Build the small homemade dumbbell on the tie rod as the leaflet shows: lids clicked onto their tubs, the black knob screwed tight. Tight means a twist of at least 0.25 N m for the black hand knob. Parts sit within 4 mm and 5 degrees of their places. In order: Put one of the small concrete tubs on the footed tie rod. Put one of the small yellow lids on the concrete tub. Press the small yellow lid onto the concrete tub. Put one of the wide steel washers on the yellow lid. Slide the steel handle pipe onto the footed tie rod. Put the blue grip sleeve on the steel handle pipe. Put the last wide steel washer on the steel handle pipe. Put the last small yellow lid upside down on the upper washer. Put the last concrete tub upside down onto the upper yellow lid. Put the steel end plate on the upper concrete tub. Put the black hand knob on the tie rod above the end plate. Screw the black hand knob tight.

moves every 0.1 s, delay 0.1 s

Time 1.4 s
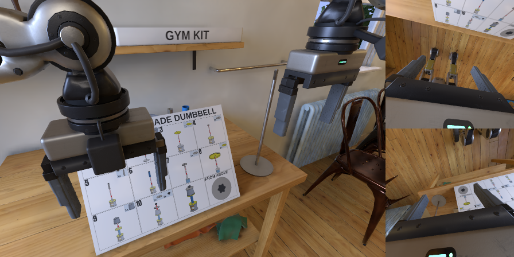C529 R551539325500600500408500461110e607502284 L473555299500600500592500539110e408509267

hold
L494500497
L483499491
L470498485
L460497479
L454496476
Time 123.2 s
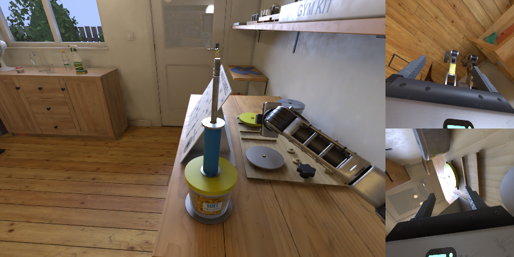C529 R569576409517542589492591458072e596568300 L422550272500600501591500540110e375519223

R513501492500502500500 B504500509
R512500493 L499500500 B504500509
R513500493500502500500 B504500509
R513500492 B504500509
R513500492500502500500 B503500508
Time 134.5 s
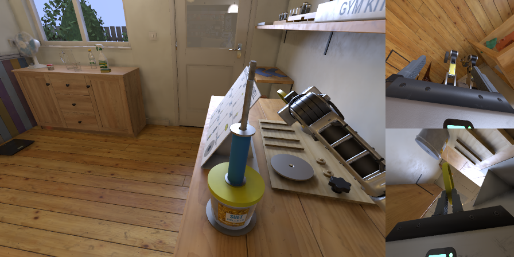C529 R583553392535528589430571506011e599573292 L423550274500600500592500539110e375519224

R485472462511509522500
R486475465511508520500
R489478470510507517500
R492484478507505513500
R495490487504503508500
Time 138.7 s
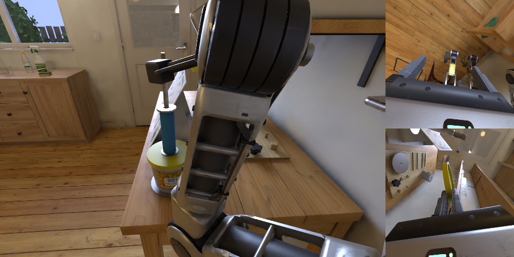C529 R511507339506515599457411516011e501570297 L423550274500600500592500540110e375519224

R466484493504495526500e496492502
R464494504505494520500e507505504
R467503514506495512500e516517505
R471509519506495507500e516523501
R478509517505495504500e512520497
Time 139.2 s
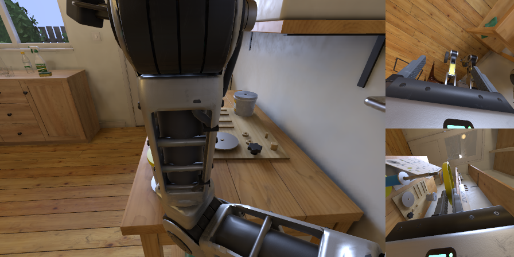C529 R492501337493506600497400506011e501568299 L423551274500600501592500539110e375519224

R485507511503497502500e508513497
R493503505e504506498
hold
hold
hold
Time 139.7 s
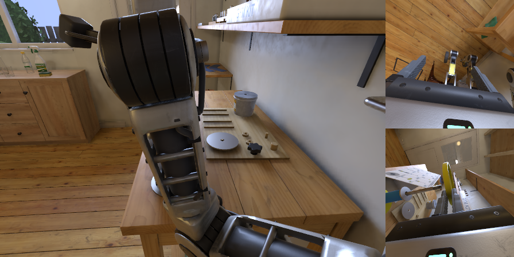C529 R485504342489501599500400501011e505574298 L423551274500600500592500539110e375519224

R500500500
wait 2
R500505500499500500500
R500511499497500499500
R500513499
R500511500498500500500
R500511500
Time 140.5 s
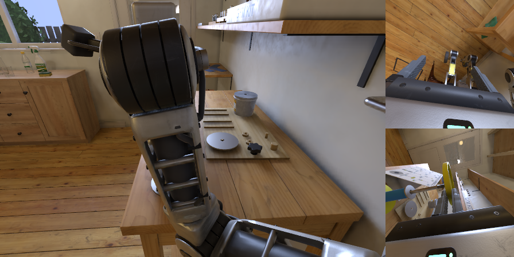C529 R485508342489504599499400503011e505576296 L423551274500600500592500539110e375519224

R500513500
R500522500
R500532500e522528490
R501541500
R500545500
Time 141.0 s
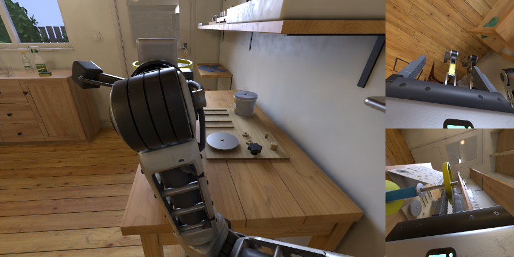C529 R485518342489504599500400505011e511585292 L423551274500600500592500539110e375519224

R500542500
R500534500e528521485
R500524500
R500515500500500500515
R500507500
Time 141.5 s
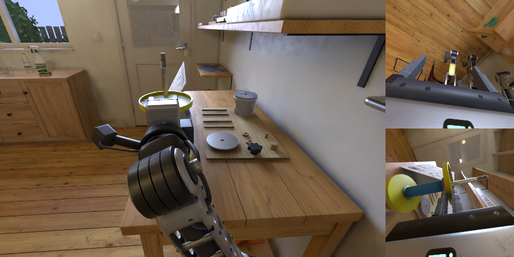C529 R485538342489504599500400504011e526599283 L423550274500600501592500539110e375519224

hold
hold
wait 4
R500500501
hold
hold
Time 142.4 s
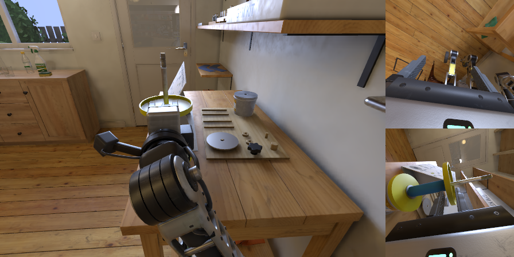C529 R485540342489504599500400504026e527600282 L423551274500600500592500539110e375519224

hold
R501500489
R503500478500500499500
R504500472500500494500
R505500474501500487500e500501499
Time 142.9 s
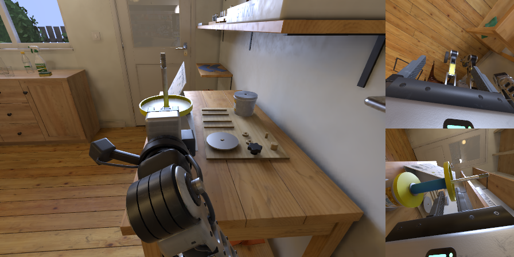C529 R486540336489504599498400504026e527600280 L423551274500600500592500539110e375519224

R507499483502500474500e504497511
R508499494503501463500e503497510
R509499500504501455500e500498504
R509499501503501451500e497501497
R509498502503501450500e496501495
